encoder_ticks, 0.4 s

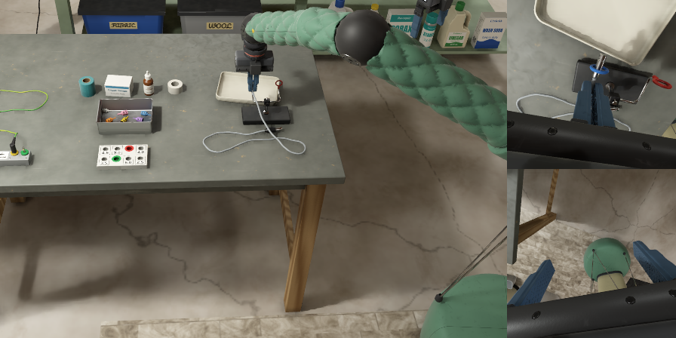R joints 102 27 -82 111 -75 98 -94, 641 32 304, 0 0 -100, 0 -100 0, 110. L joints -55 145 24 78 132 -60 160, 907 470 104, -1 1 -100, -55 -83 0, 4. Torso joints 577. Camera -223 1458 1266, 52 -47 -71, -63 -78 6
3211,2360,1114,3314,1191,3168,975,110,1418,3693,2322,2933,3549,1370,3872,4,577

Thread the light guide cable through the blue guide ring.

3211,2360,1114,3314,1191,3168,976,110,1394,3690,2361,2914,3526,1354,3887,0,576
